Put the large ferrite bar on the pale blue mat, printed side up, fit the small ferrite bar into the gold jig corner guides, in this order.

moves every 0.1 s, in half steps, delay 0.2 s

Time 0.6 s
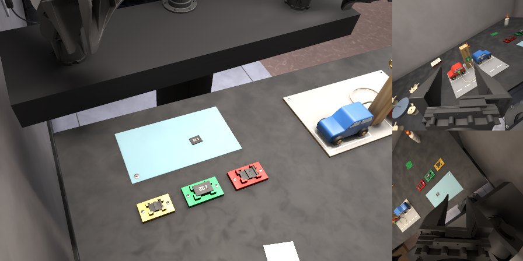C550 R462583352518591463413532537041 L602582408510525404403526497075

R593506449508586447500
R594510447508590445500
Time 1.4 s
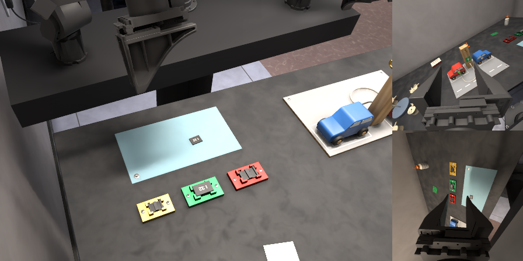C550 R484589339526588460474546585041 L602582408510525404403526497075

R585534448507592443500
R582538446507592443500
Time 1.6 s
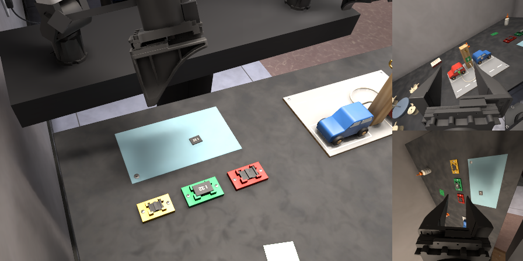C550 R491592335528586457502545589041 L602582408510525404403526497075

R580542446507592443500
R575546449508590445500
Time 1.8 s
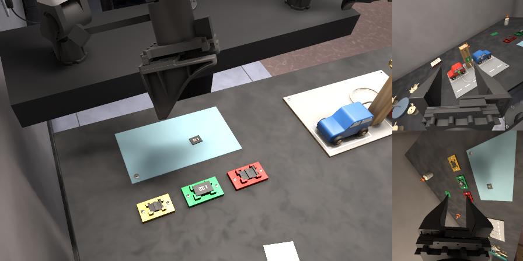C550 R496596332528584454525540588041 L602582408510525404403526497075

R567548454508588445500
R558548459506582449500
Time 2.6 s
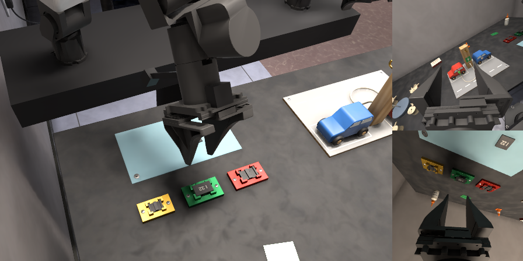C550 R508612324526579444584510553041 L602582408510525404403526497075

R514528484
R513518486
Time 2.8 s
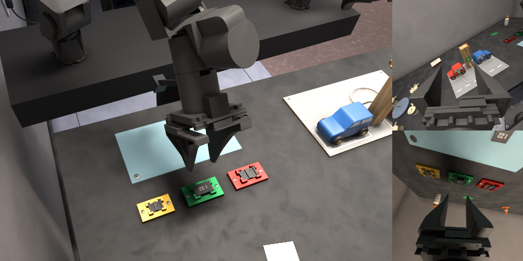C550 R509614323525579443587507548041 L602582408510525404403526497075

R511508489495506493500
hold
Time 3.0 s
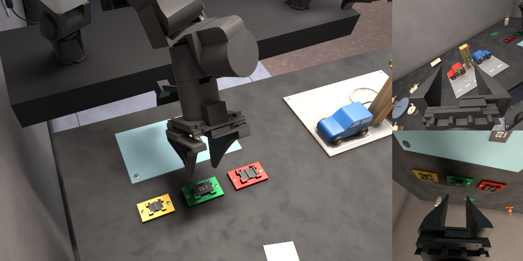C550 R509617322525578443589504545041 L602582408510525404403526497075

R505498491
hold
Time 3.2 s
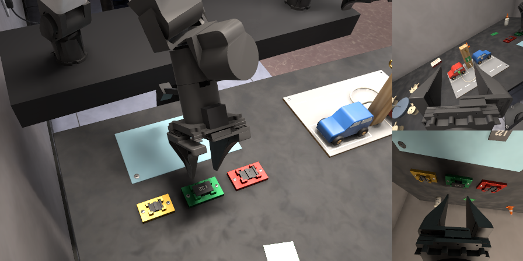C550 R510618322525578442590504544041 L602582408510525404403526497075

hold
hold
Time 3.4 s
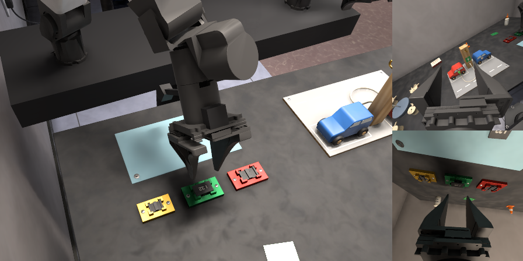C550 R510617322526577442590503544041 L602582408510525404403526497075

R507510487502506496500
R510520481503508494500
R512530481505510491500
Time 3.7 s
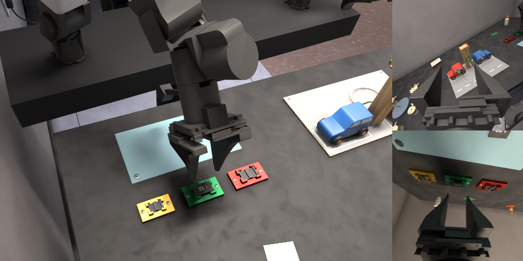C550 R510618322526577442590503544041 L602582408510525404403526497075

R511532487
R511526493503506492500
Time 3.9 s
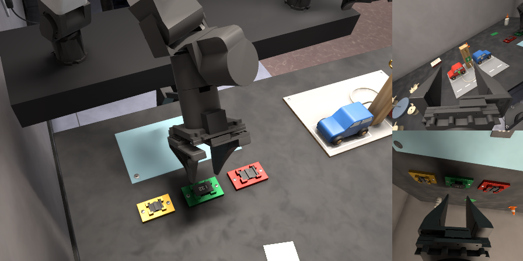C550 R510619320525578442591503542041 L602582408510525404403526497075

R509520495
hold
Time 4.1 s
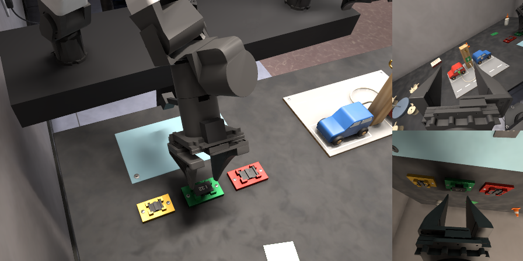C550 R510622319524578443591502541041 L602582408510525404403526497075

hold
hold
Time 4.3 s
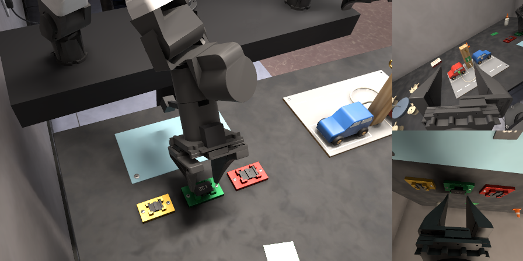C550 R510624319524578443592501540041 L602582408510525404403526497075

hold
hold
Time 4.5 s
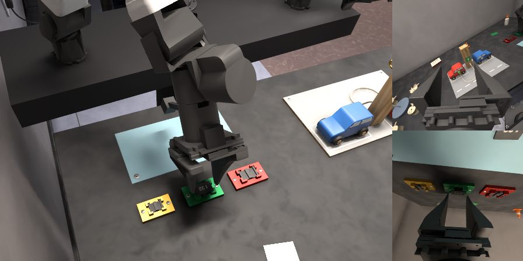C550 R511624319525578443592500540041 L602582408510525404403526497075

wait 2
R504504500
R502506500
R502508500
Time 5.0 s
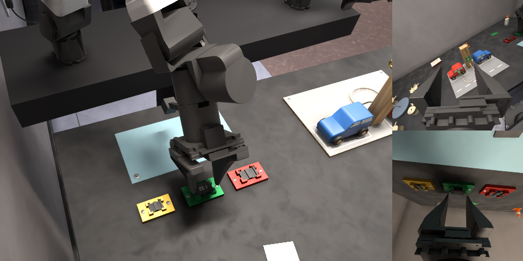C550 R511624319525578443592500540041 L602582408510525404403526497075

R502508500
R504508498
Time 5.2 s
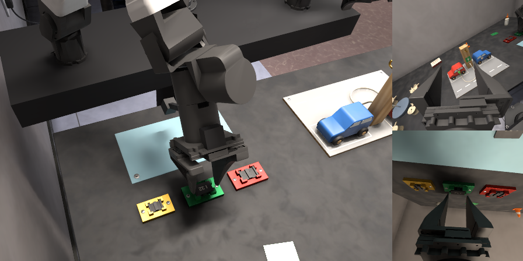C550 R511624319525578443592500540041 L602582408510525404403526497075

hold
hold
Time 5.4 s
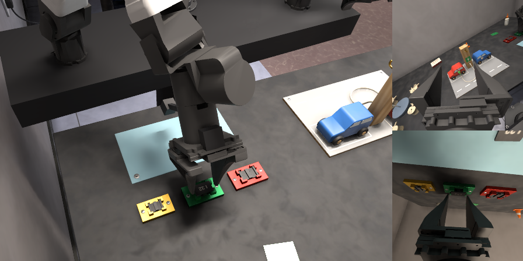C550 R510625319525578443592500540041 L602582408510525404403526497075

R504502500
R504502500
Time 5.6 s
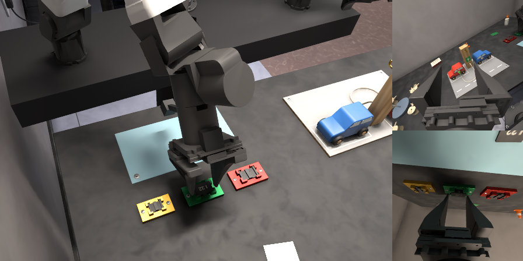C550 R510625319525578443592500540041 L602582408510525404403526497075

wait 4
R504502500500500496489
hold
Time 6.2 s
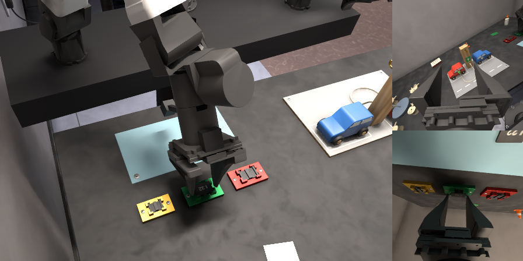C550 R510625319525578443592500540041 L602582408510525404403526497075

hold
R504500500500500498497
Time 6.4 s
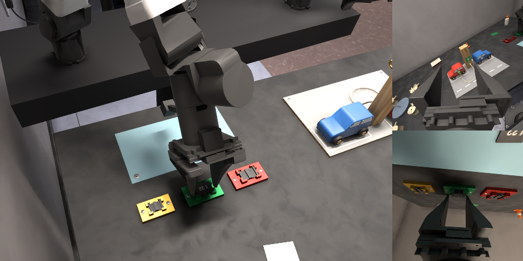C550 R511625319526578443592499540031 L602582408510525404403526497075

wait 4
R499492506502500500500
R493484513
R486470522502498502500
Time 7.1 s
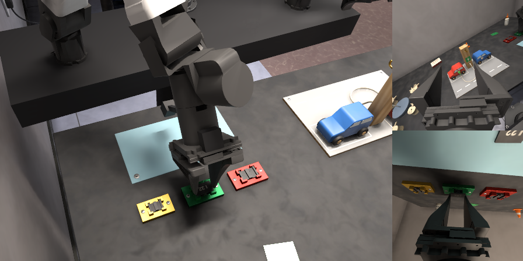C550 R511625319526578443592499540031 L602582408510525404403526497075

R479464531502496502500
R467462546
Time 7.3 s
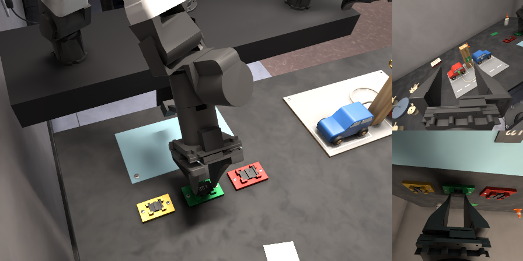C550 R511624319526577442592499540031 L602582408510525404403526497075

R457468559504496504500
R448480570502496502500
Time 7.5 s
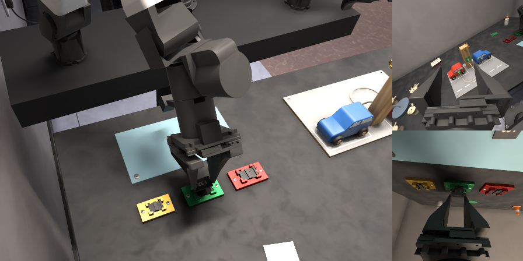C550 R509621320527577442592498540031 L602582408510525404403526497075

R444496573500496502500
R448518569
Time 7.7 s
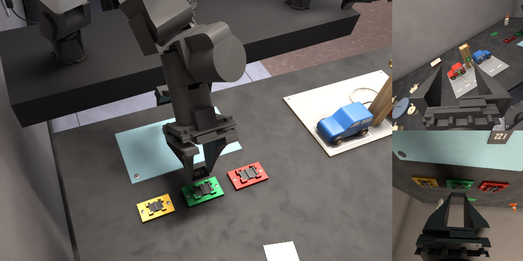C550 R508618323528577442591498541031 L602582408510525404403526497075

R456536555500498500500
R472546537500498498500
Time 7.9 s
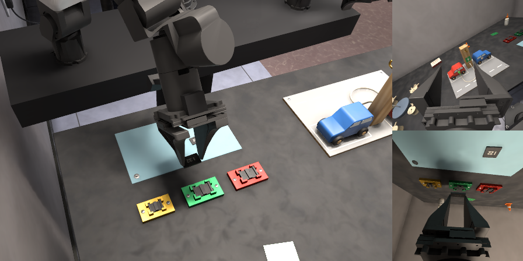C550 R502617331529577443590499543031 L602582408510525404403526497075

R486548520498496496500
R500540504
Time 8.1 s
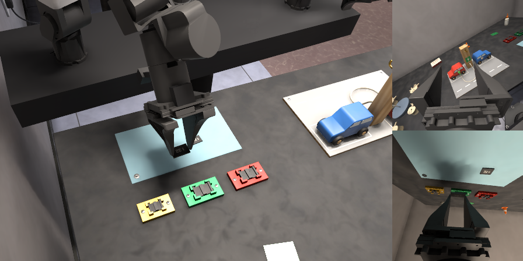C550 R498621336527579445590500544031 L602582408510525404403526497075

R511530495
R515520490
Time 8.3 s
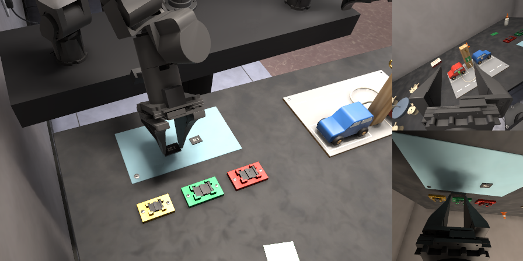C550 R496624338527580446589501545031 L602582408510525404403526497075

R517512490
hold
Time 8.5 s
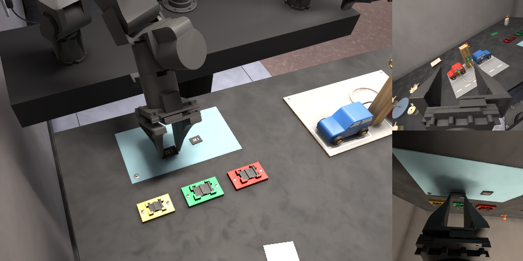C550 R495628338527579445589500545031 L602582408510525404403526497075

hold
hold
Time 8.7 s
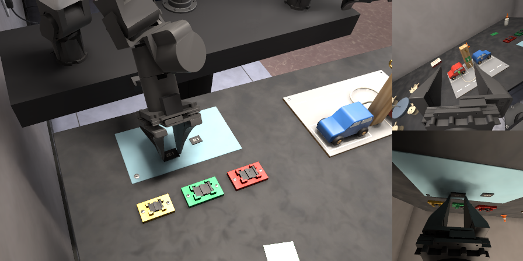C550 R496629338528578444589500545031 L602582408510525404403526497075

hold
hold
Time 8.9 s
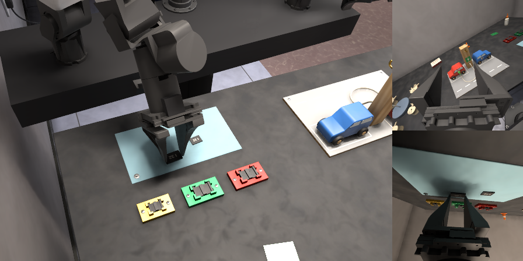C550 R497629337529577443589499545031 L602582408510525404403526497075

R502506504502498500507
hold
R500506504
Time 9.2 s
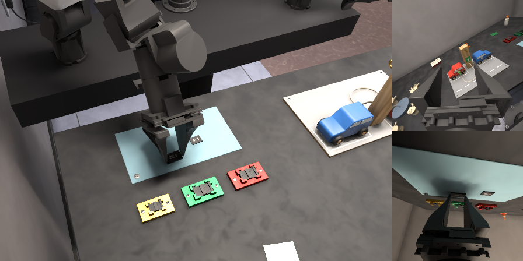C550 R497628337530576443589499545038 L602582408510525404403526497075

hold
hold
hold
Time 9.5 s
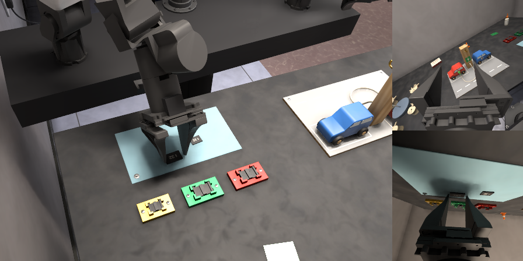C550 R497629337530576443589499545038 L602582408510525404403526497075

R499490508
R500474514
R513460527504498502500
R529456541504498504500
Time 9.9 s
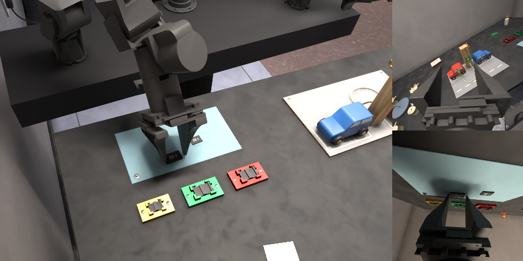C550 R497628337530576443589499545038 L602582408510525404403526497075

R538476554507498507500
R535496558507500511500
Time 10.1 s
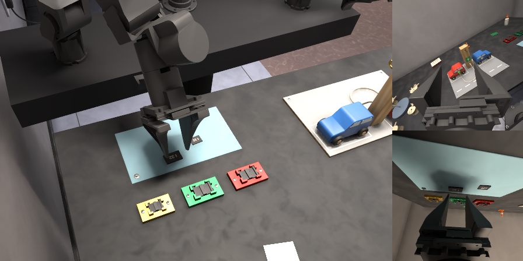C550 R500624338532576443588498547038 L602582408510525404403526497075

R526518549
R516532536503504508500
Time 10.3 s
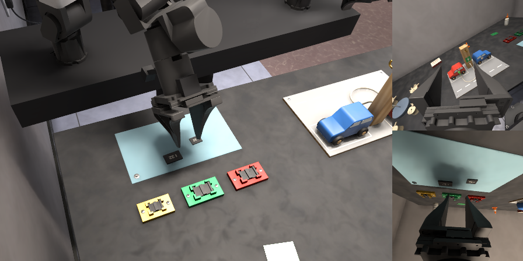C550 R506621344534576445586498551038 L602582408510525404403526497075

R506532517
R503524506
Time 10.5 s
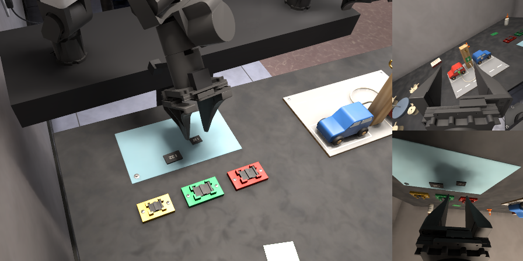C550 R508624348533578447586499551038 L602582408510525404403526497075

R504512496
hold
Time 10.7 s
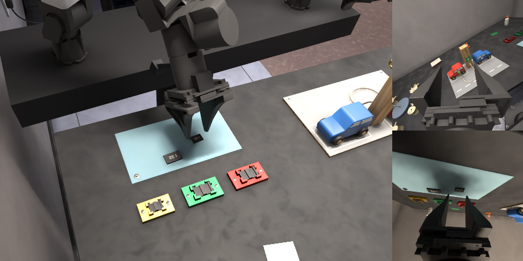C550 R507626349530579447586501551038 L602582408510525404403526497075

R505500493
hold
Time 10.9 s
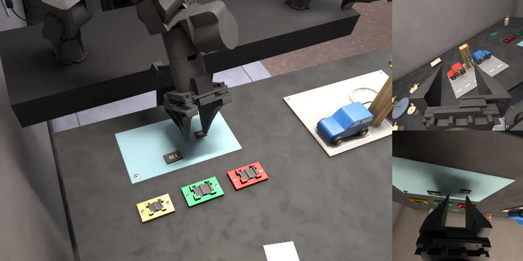C550 R507627348530579447587500550038 L602582408510525404403526497075

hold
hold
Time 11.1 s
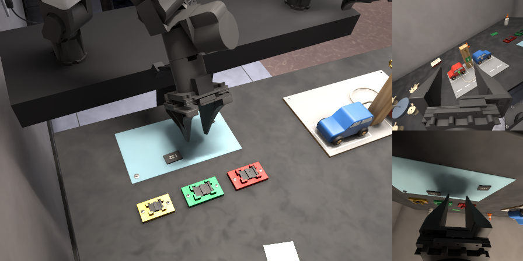C550 R508627348531579447587500550038 L602582408510525404403526497075

hold
R500486502502500500500
R501472508504496502500
R511462527511492507500
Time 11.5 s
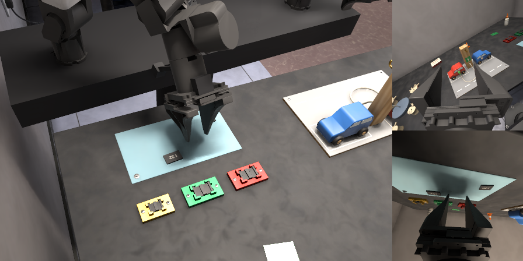C550 R508627348531579447587500550038 L602582408510525404403526497075

R522466550519488512500
R526486569524486517500
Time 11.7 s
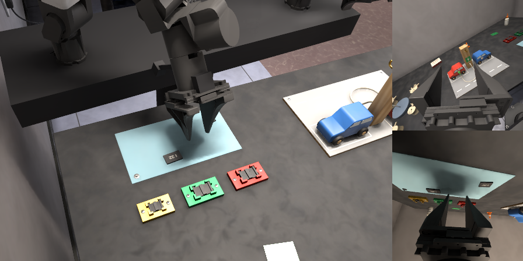C550 R509624348532578446587499550038 L602582408510525404403526497075

R523508576529486521500
R514528567524488519500
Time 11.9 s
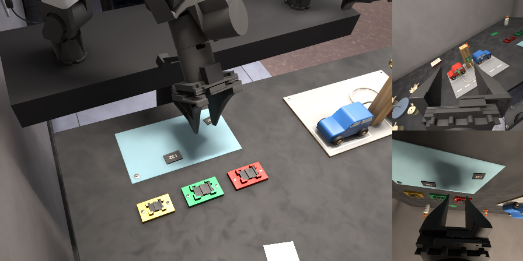C550 R514620351534580450584499554038 L602582408510525404403526497075

R508536551520490516500
R502536534515494510500
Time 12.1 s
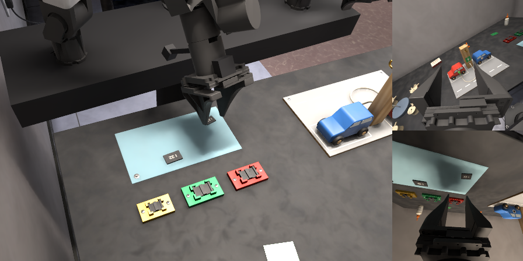C550 R516621355532583455582499557038 L602582408510525404403526497075

R498530520
hold
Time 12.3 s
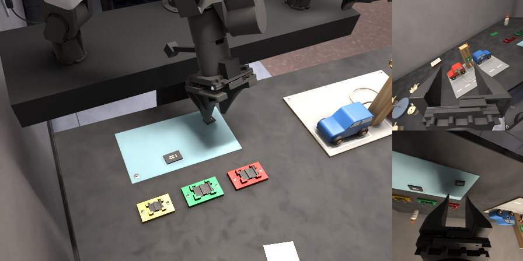C550 R516624359529587460580500560038 L602582408510525404403526497075

R503510508504500500500
hold
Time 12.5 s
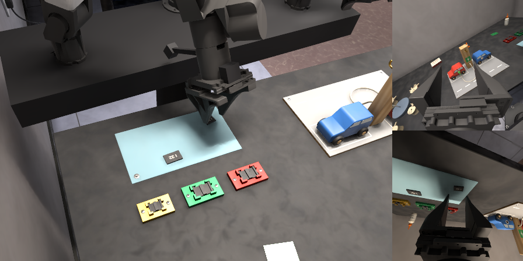C550 R516626360528588461580501560038 L602582408510525404403526497075

hold
hold
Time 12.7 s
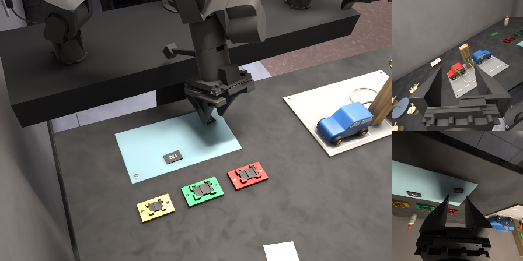C550 R515627360528588462580501560038 L602582408510525404403526497075

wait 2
R504504504502500498492
R502508504
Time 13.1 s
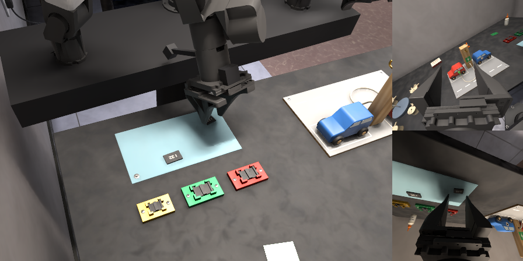C550 R515627360527588462580501560038 L602582408510525404403526497075

R503512506
R501512506
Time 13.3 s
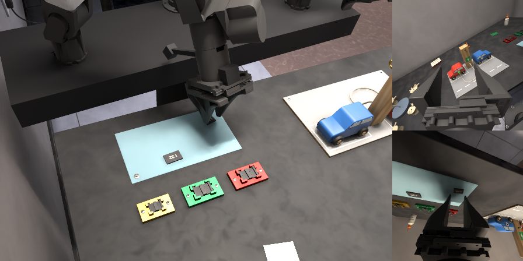C550 R515627360528588462580501560030 L602582408510525404403526497075

R503510506
R505508505
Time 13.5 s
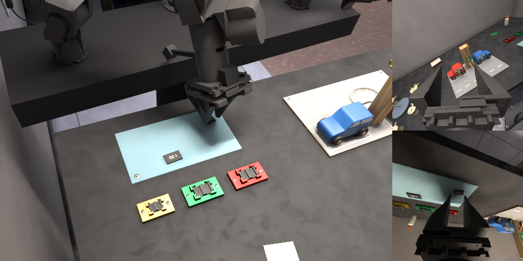C550 R515628361527589462580501560030 L602582408510525404403526497075

hold
R506506503
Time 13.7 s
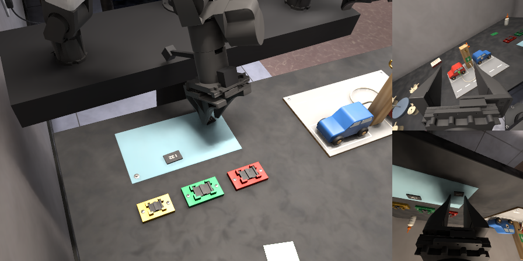C550 R515629361527589462580501561030 L602582408510525404403526497075

hold
hold
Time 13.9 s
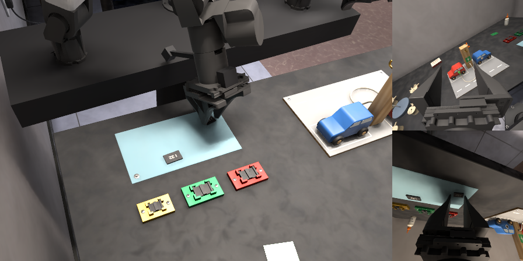C550 R515629361527588462580501561030 L602582408510525404403526497075

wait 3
R506502503502502496497
hold
R504502502502502498497
